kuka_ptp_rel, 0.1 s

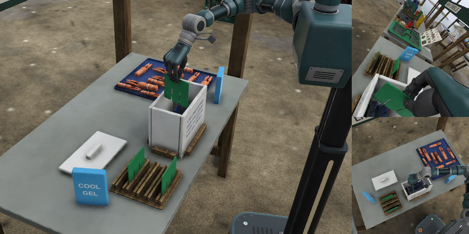R joints 72 58 -83 109 84 -45 -10, 514 -103 319, 3 4 -100, 52 85 5, 0, tips 15 38 124, 24 52 125, 6 51 125, -10 43 56, -22 42 51. Torso joints 832. Base. Camera 374 1191 1063, 8 -81 -58, -99 -13 4

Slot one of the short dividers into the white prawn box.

PTP_REL {A1 -1.24, A2 -0.85, A3 0.12, A4 -2.32, A5 3.74, A6 -0.04, A7 -7.08}
